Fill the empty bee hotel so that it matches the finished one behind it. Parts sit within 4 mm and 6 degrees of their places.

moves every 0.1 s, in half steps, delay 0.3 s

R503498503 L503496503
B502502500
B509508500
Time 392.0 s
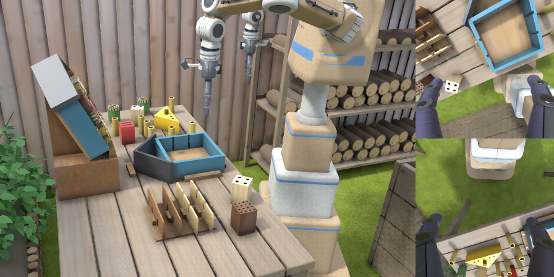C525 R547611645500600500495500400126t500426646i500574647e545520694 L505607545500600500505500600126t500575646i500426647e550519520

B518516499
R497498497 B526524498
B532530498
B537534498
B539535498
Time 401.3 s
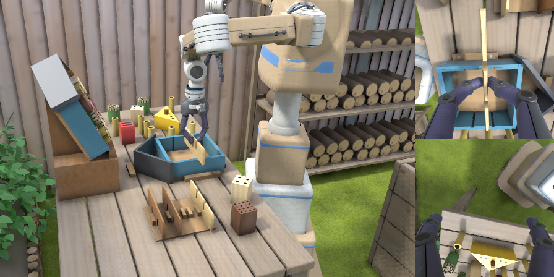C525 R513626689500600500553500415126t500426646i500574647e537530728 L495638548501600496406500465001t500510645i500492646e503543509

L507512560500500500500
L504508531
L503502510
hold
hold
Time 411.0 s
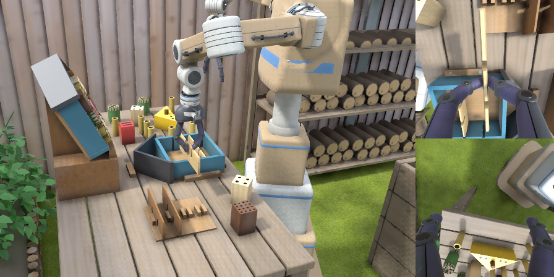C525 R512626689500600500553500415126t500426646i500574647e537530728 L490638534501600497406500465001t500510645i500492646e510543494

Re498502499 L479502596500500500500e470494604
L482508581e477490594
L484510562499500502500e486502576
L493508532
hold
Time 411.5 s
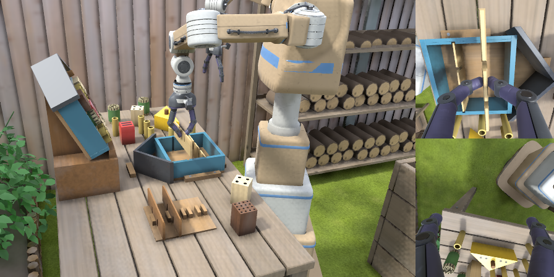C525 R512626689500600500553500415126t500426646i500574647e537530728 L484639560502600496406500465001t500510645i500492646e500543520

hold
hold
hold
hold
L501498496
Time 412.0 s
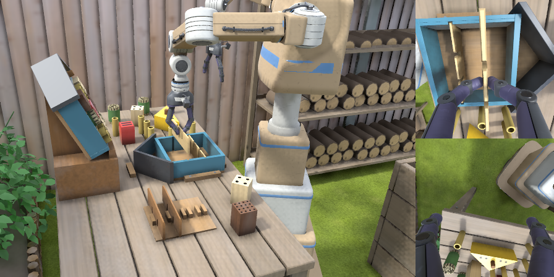C525 R512626689500600500553500415126t500426646i500574647e537530728 L482640564502600496406500465001t500510645i500492646e499544525

L503498492
hold
hold
L503498499
hold
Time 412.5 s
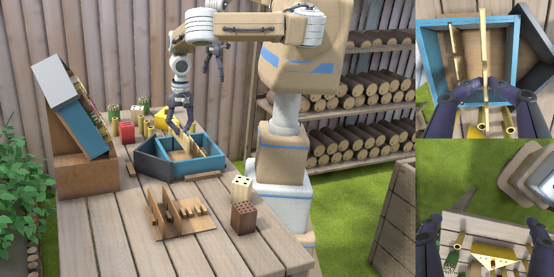C525 R512626689500600500553500415126t500426646i500574647e537530728 L482640564501600496406500465001t500510645i500492646e500544524

L503502499
L503512499
L503518499499500497500
L503516499
L503514499500500500500
L502510501t500486493i500518491
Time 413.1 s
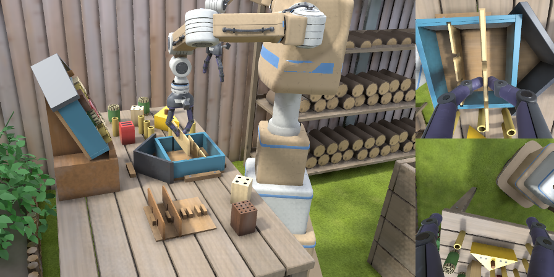C525 R512626689500600500553500415126t500426646i500574647e537530728 L483643564502600495406500465001t500510645i500492646e499545525

L502510501
L503512499502500501500
L503520497504500501500
L503528497507500505500
L504536495507500505500
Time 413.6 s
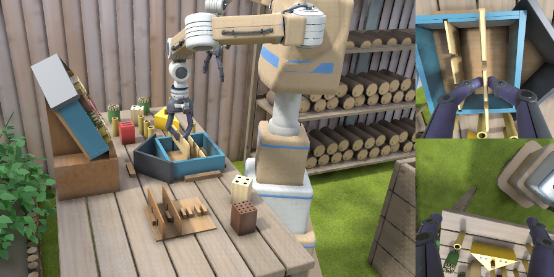C525 R513626689500600500553500415126t500426646i500574647e537530728 L483647564502600495406501465001t500510645i500492646e500548526

L504538495506500502500
L503536497
L503530497502500501500
L503520497
L503508497
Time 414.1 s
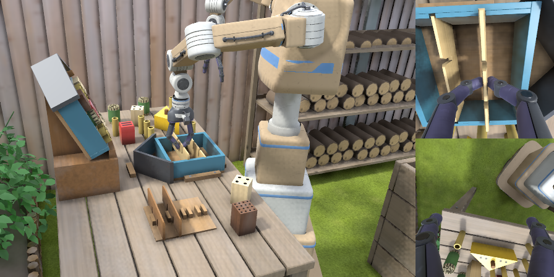C525 R512626689500600500553500415126t500426646i500574647e537530728 L483656564501600499406501465001t500510645i500492646e500554524

L503500499
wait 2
Lt500492497i500510496
L503496499t500499500i500501500
Lt500502500i500498500
L503494497t500504500i500496500
L501470490t500508500i500491500
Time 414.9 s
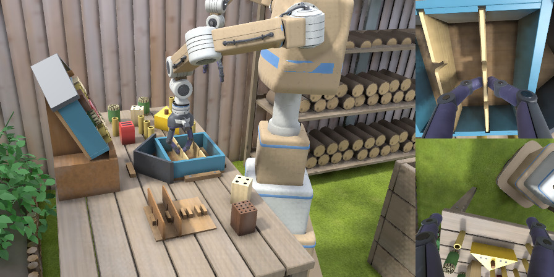C525 R512626689500600500553500415126t500426646i500574647e537530728 L483659563500600500406500465002t500510646i500492646e501556524

L502444477t500509500i500491500
L501434449t500504500
L500442422i500497500
L499458400e517460421
L499476394
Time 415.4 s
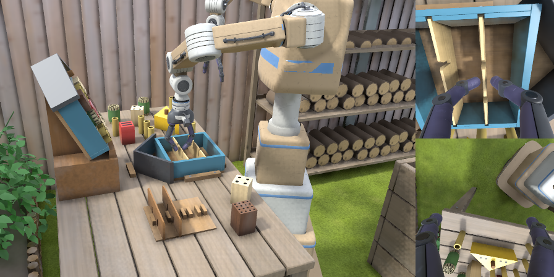C525 R512626689500600500553500415126t500426646i500574647e537530728 L483652561500600500406500465020t500520646i500483646e501550518

L500488392
L500496392
L501498390
L498498391
L498498393
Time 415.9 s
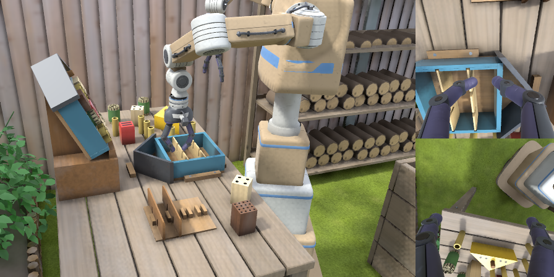C525 R512626689500600500553500415126t500426646i500574647e537530728 L482644535500600500406500465021t500519646i500481646e508544496

L499498394
L499498394499500502500
L499502394
L501510396
L501520407
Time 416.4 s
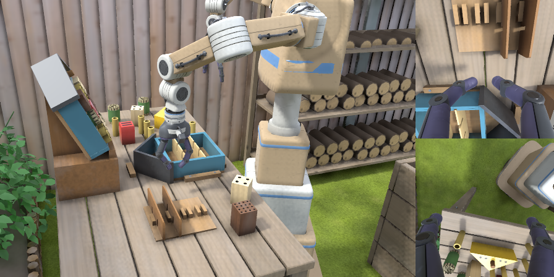C525 R512626688500600500553500415126t500426646i500574647e537530728 L481644507500600501406501465021t500519646i500481646e519543481

L501532430
L499538455
L501526479
hold
hold
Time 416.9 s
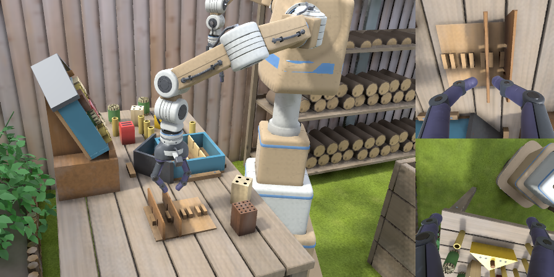C525 R512626688500600500553500415126t500426646i500574647e537530728 L481650484500600501406501465021t500519646i500481646e524547477

hold
hold
L502498501
L501512503t500495500i500504500
L503538503
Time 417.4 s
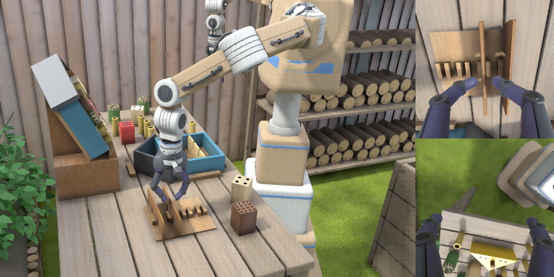C525 R512626688500600500553500415126t500426646i500574647e537530728 L481653482500600500406500465021t500519646i500481646e524548477

L505542504500498500500t500495500i500505500
L504522501t500495500i500505500
L503504503t500495500i500505500
Lt500495500i500505500
Lt500495500i500505500
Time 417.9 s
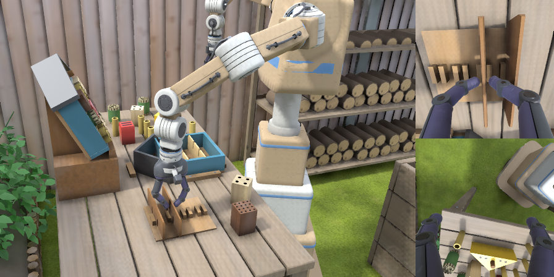C525 R512626688500600500553500415126t500426646i500574647e537530728 L481660482500600500407500464010t500513646i500486646e522552479

Lt500498499i500504498
Lt500494496i500511494
Lt500489494i500519491
L502496501t500487493i500519490
Lt500487494
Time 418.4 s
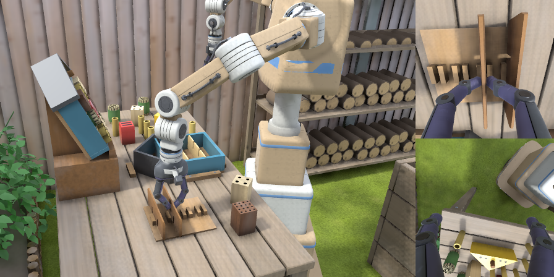C525 R512626688500600500553500415126t500426646i500574647e537530728 L481660483500600500407500464003t500509646i500490646e522552479

L502480501i500518491
L502452501
L502424507499498502500
L503404520500490500500
L505412540500480500500
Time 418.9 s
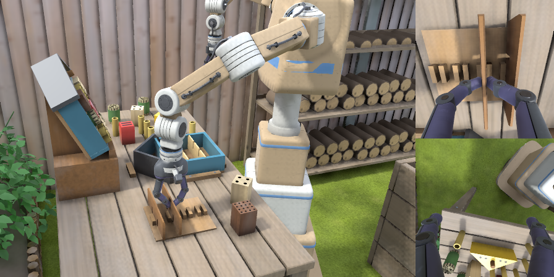C525 R512626688500600500553500415126t500426646i500574647e537530728 L481656482500600500407500464001t500509645i500491646e523550478

L506436561499470497500
L507466577499464497500
L507486581499462497500
L508496579499462497500
L508498579499460497500
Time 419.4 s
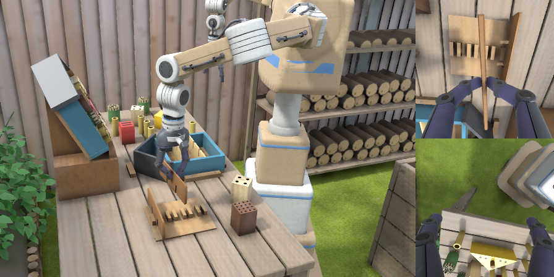C525 R513626688500600500553500415126t500426646i500574647e537530728 L481638494499600499415499447001t500509645i500491646e525542476

L507496581499460497500e462500542
L508496579501460498500
L506496579501460498500
L509498577499462497500
L506498579499462497500
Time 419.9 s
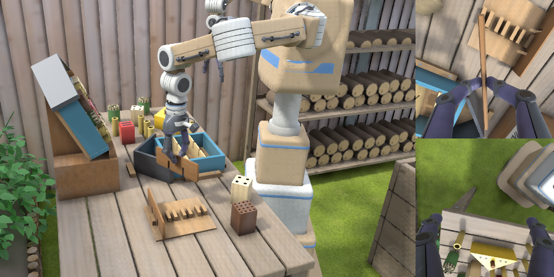C525 R512626688500600500553500415126t500426646i500574647e537530728 L483638515501600498439499421001t500509645i500491646e516542484

L508498579501460498500e464506553
L506496579501460498500e467492558
L507496577501460498500e466492560
L506496579501460498500e470500561
L508498579501460498500e474500563
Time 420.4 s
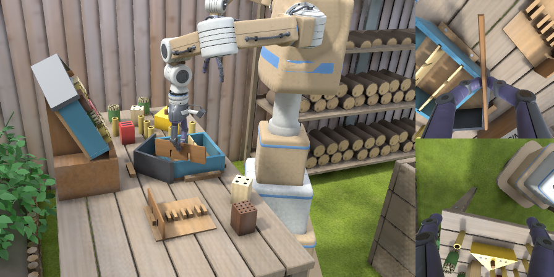C525 R512626689500600500553500415126t500426646i500574647e537530728 L484638535504600498470500405001t500509645i500491646e508544497

L508498579501460498500e477502564
L507498575501462498500e481508561
L507498577501460498500e484512562
L509500577501460498500e489514562
L508504573503462499500e489504562
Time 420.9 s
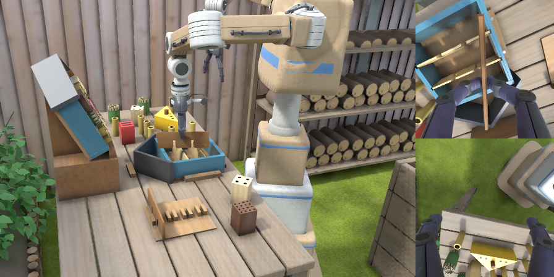C525 R512626689500600500553500415126t500426646i500574647e537530728 L485638556506600500505500400001t500509645i500491646e502544513

L508510562503468499500e490504558
L506508544502476501500
L504504518
hold
hold
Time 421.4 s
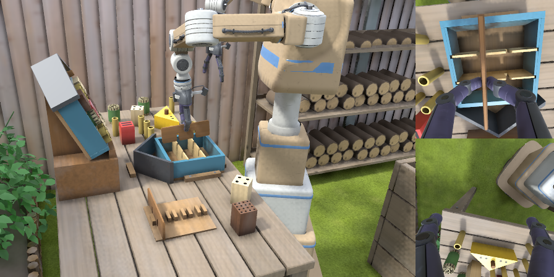C525 R512626689500600500553500415126t500426646i500574647e537530728 L487640573507600502534500406001t500509645i500491646e499546527

L501496498500500500500
hold
hold
L503514497
L502526494501500503500
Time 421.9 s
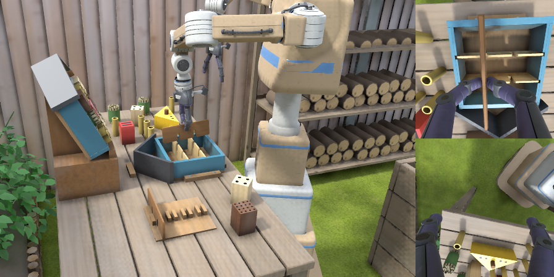C525 R512626689500600500553500415126t500426646i500574647e537530728 L487640574507600503536500407001t500509645i500491646e499546528

L499524496
L498514495
L497512497
L501516498501500503500
L507522498497500509500
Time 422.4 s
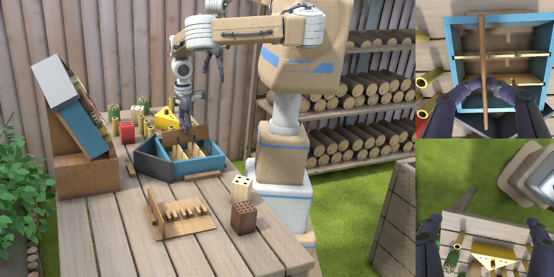C525 R512626689500600500553500415126t500426646i500574647e537530728 L486645573506600503536500407001t500509645i500491646e500549528

L511524500495500515500
L510524501
L506524500
L503528497
L501530496
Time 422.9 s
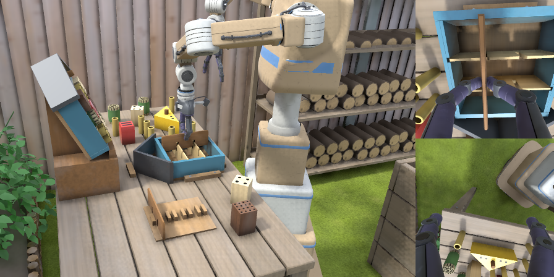C525 R512626689500600500553500415126t500426646i500574647e537530728 L487651574499600501535501406001t500509645i500491646e500553529

L503528499
L503522499
hold
L501502498499500502500
hold
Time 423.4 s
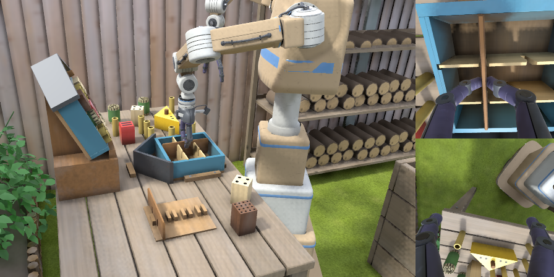C525 R512626689500600500553500415126t500426646i500574647e537530728 L487659574500600501535501407001t500509645i500491646e501558531

hold
Lt500490495i500514494
L503496499t500497498i500505498
Lt500501500i500499500
L503492497t500503500i500497500
L501468492500502500500t500504500i500495500
L498442482500508500500t500509500i500491500
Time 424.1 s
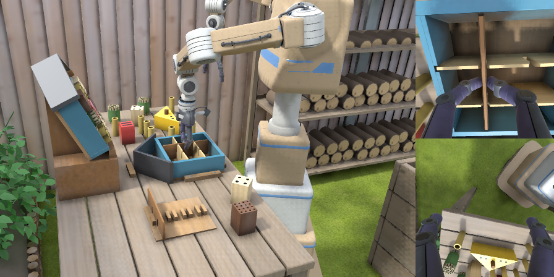C525 R512626689500600500553500415126t500426646i500574647e537530728 L487659574499600500535501406003t500510645i500490646e501558531

L495432460500518500500i500494500e496446458
L493440436500528500500t500504501i500496501e499444442
L489458422501536498500
L490478420501538498500
L488490419500538500500
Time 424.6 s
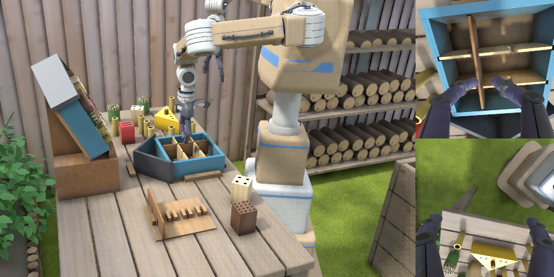C525 R512626689500600500553500415126t500426646i500574647e537530728 L485647566498600501524501403021t500519646i500482646e500548522

L488496419498536499500
L488498419498538499500t500501500
L488498421500538500500
L488498419500538500500
L490498420498536499500e515482463
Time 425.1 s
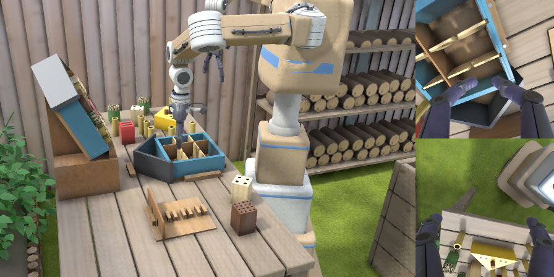C525 R512626689500600500553500415126t500426646i500574647e537530728 L482644546500600501490501400021t500519646i500481647e504543506

L488498419500538500500e519488464
L488496421499538502500e523502459
L489498422499538502500e525510460
L488498419498538499500e520512467
L488498419498538499500
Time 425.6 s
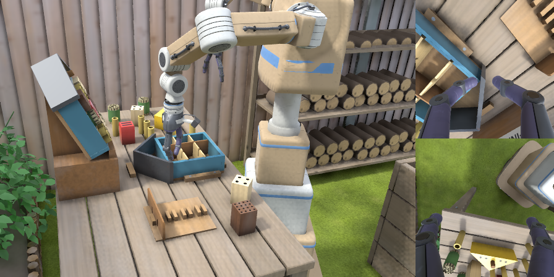C525 R512626689500600500553500415126t500426646i500574647e537530728 L478644525500600501458501409022t500520646i500481647e510541494

L489496422500538500500
L489496424499538502500e517506481
L488498421499538502500e515512482
L489500422499538502500e509514486
L488504419500538500500e506514496
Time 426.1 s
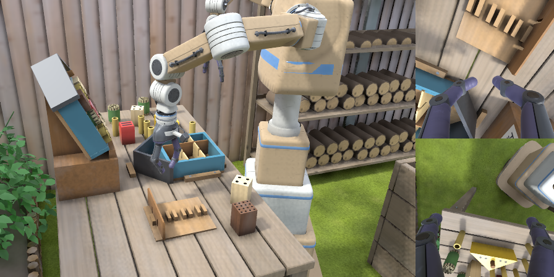C525 R512626689500600500553500415126t500426646i500574647e537530728 L475644504500600501430501429022t500520646i500481647e515542485

L489510424498538499500e499522504
L490518426497536501500e495528507
L492528440499530502500e491536514
L496538458499520502500e489540519
L498528480497512501500
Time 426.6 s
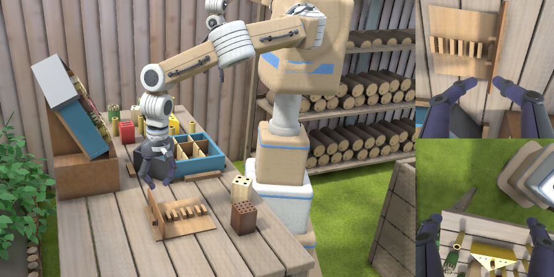C525 R512626688500600500553500415126t500426646i500574647e537530728 L471647484501600501410501456022t500520646i500481647e517547483

hold
hold
L504496501
hold
hold
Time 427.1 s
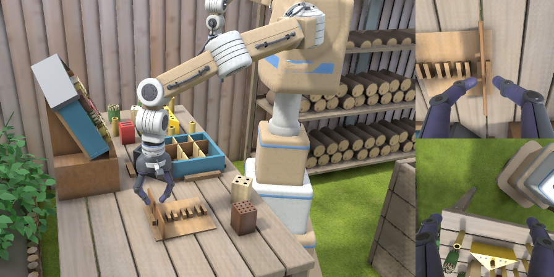C525 R512626688500600500553500415126t500426646i500574647e537530728 L470652478500600500406500465022t500520646i500481647e516552485

L503496503
L504496506
hold
hold
hold
L502524501502500501500t500494500i500506500
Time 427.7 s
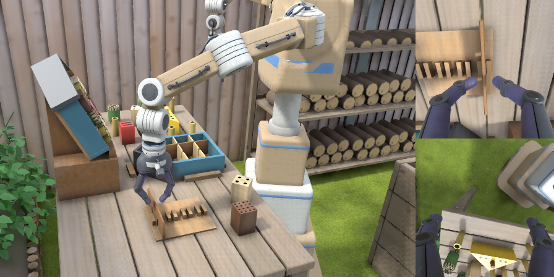C525 R512626688500600500553500415126t500426646i500574647e537530728 L470652479500600500406500465022t500520646i500481647e516552485

L504546501
L504538501t500494500i500506500
L502512501t500494500i500506500
Lt500494500i500506500
Lt500494500i500506500
Lt500497499i500504498
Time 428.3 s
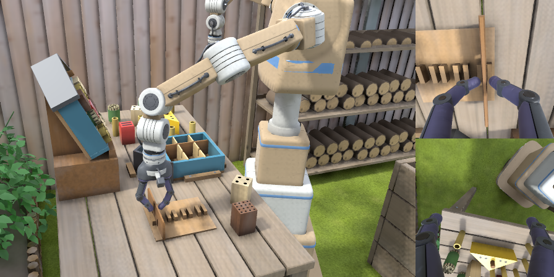C525 R512626688500600500553500415126t500426646i500574647e537530728 L470659478500600501406500465009t500513646i500487647e515557488

Lt500493496i500512494
Lt500488493i500520489
Lt500486493i500521489
hold
L504492501
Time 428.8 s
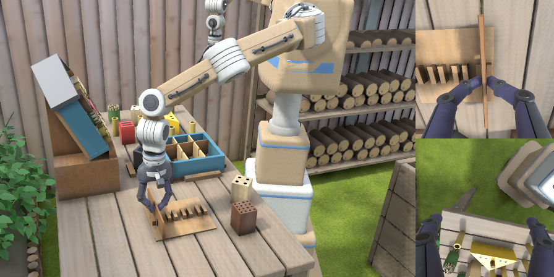C525 R512626688500600500553500415126t500426646i500574647e537530728 L470660478500600501406500465002t500509646i500490647e515557488

L504466501
L503438503500498500500
L506412513500492500500
L512404526498486499500
L516420546498476499500
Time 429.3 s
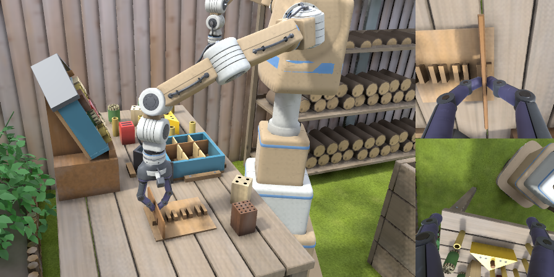C525 R512626688500600500553500415126t500426646i500574647e537530728 L470656479500600501406500465001t500509646i500491646e516553485

L518452562499466497500
L520476571499462497500
L521490571499460497500
L522496569499462497500
L522498569501460498500
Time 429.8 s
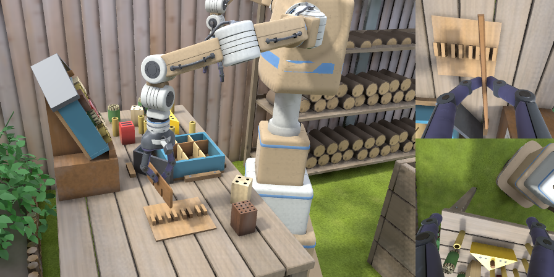C525 R513626688500600500553500415126t500426646i500574647e537530728 L473638489500600499415500447001t500509646i500491646e520544480

L522498569501462498500
L521498571501462498500e477502524
L520498569499462497500e472494530
L520496569499460497500e473492533
L520496569501460498500e472496532
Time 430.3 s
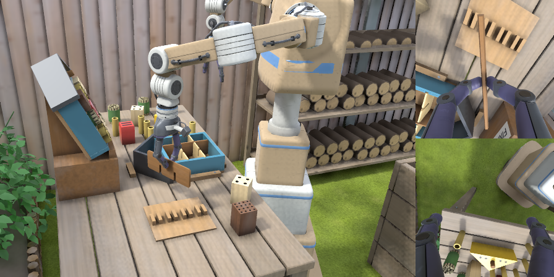C525 R512626688500600500553500415126t500426646i500574647e537530728 L478638507501600499439500421001t500509646i500491646e517545483

L520496569501460498500e475492536
L522498569501460498500e474496537
L521496567501462498500e477502536
L520498569501460496500e472498543
L521498567501460496500e474496544
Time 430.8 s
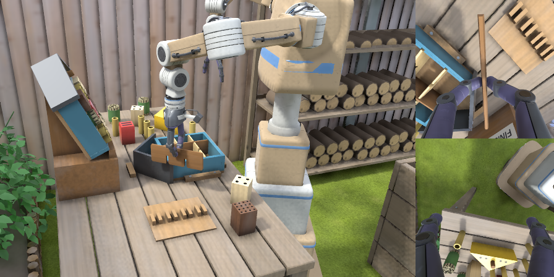C525 R512626689500600500553500415126t500426646i500574647e537530728 L483638525503600499470500405001t500509646i500491646e511543491

L521496567501462498500
L520498569501462498500
L520500569501460498500
L521502567501460498500e481508548
L519506560501466498500e483498549
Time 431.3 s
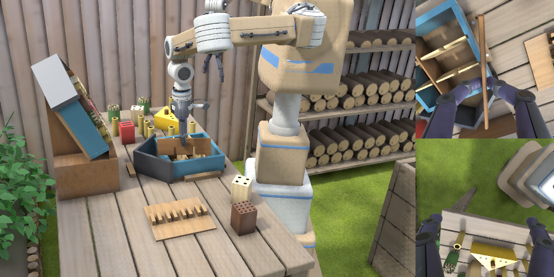C525 R512626689500600500553500415126t500426646i500574647e537530728 L488638543506600500504500400001t500509646i500491646e505544502

L517510548501472498500
L511506529503482499500
L505500510502492501500
L503498499
hold
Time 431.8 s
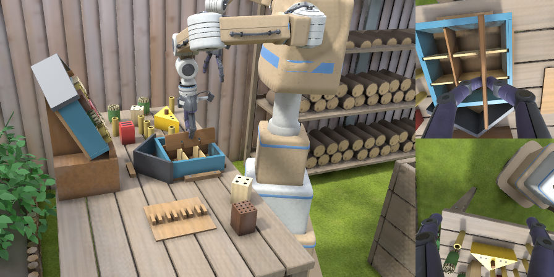C525 R512626689500600500553500415126t500426646i500574647e537530728 L492640559507600502534500406001t500509646i500491646e502546512

hold
L503500497
L503504497502500501500
L501514496
L501522496
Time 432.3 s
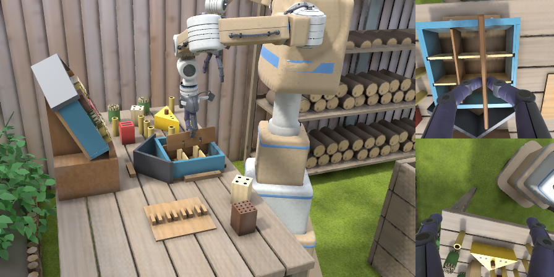C525 R512626689500600500553500415126t500426646i500574647e537530728 L492640559507600503535500406001t500509646i500491646e502546512

L499518497
L497512497
L497512497499500502500
L501516498499500504500
L508520501499500510500
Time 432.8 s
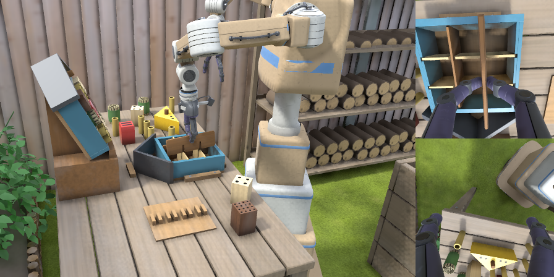C525 R512626689500600500553500415126t500426646i500574647e537530728 L491645559507600504535501406001t500509646i500491646e502549512

L510526501497500516500
L506526500496500511500
L504524499
L503526499
L503530499
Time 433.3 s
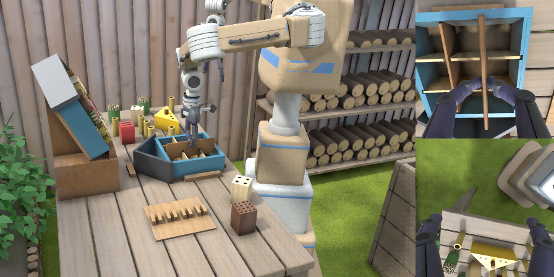C525 R512626689500600500553500415126t500426646i500574647e537530728 L492651559499600501535501406001t500509646i500491646e502553513

L503528497
L503522499
L503512499
hold
hold
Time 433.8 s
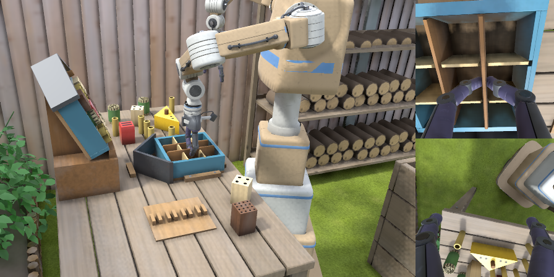C525 R512626689500600500553500415126t500426646i500574647e537530728 L492658559499600501535501406001t500509646i500491646e503558515

Lt500493497i500511496
L503496499t500499500i500501500
Lt500502500i500498500
Lt500504500i500496500
Lt500509499i500491499
Lt500509500
Lt500506500i500495500
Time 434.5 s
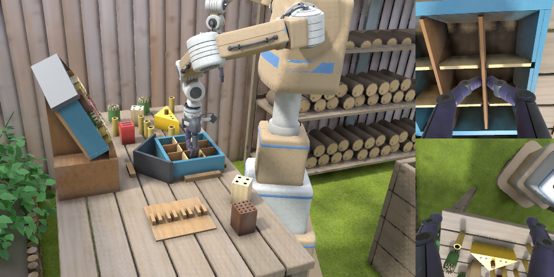C525 R512626689500600500553500415126t500426646i500574647e537530728 L492659559499600501535501406005t500511646i500489647e503558515

Lt500502500
hold
hold
L501488498
L501470498e495478502
L503448499e493464502
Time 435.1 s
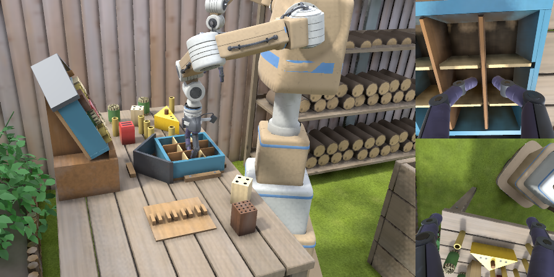C525 R512626689500600500553500415126t500426646i500574647e537530728 L492659559499600501535501406022t500520646i500481647e503558515

L503432499498500499500
L503432499
L501440498
L503460499
L503480499
